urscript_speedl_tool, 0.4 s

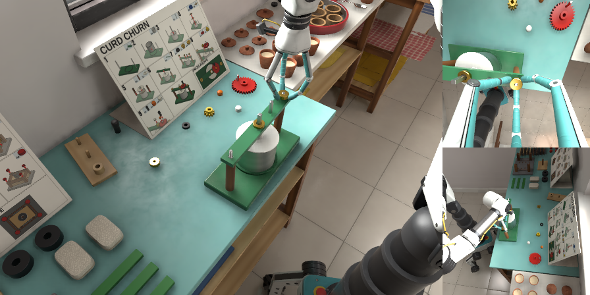R 167 585 688, 0 100 0, 86 0 51, 24, tips 0 -19 199, 16 9 199, -16 10 200. Base. Camera 1556, 0 76 65, 100 0 0

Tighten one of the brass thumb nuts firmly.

speedl(in_tool([-0.001, 0.000, 0.000, 0.00, 0.02, 2.04]), a=5)
rq_move(242)
set_thumb([0.000, 0.000, 0.000])
set_index([0.000, 0.000, 0.000])
set_middle([0.000, 0.000, 0.000])
set_base([0.000, 0.000, 0.000])
